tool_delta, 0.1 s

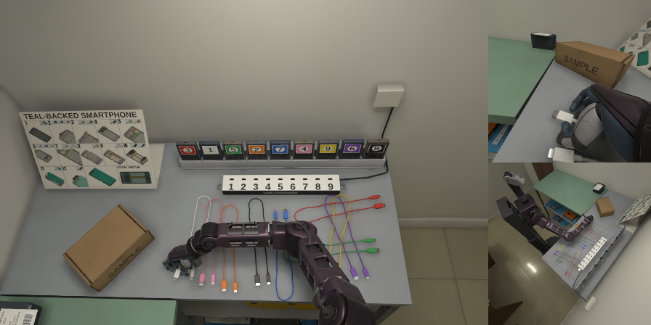R -315 1242 356, -18 84 -51, -95 0 32, 12, tips 15 22 90, 15 57 91, 5 36 63, -9 34 55, -18 33 50. Base. Camera 1240, -7 85 52, 100 8 0

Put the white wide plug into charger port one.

R499499502500500500496t499505501i500496501m500500500r500500501l500500500 B500500500
